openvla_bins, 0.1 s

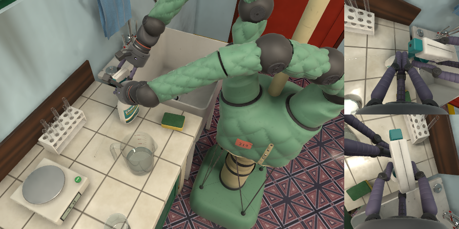R -191 -130 929, -53 74 42, -85 -46 -25, 42. L -208 -87 911, -57 -11 81, 6 -99 -10, 2. Camera 865, 1 -62 -78

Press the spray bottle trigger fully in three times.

128 128 128 128 128 128 83 125 132 125 128 128 128 0
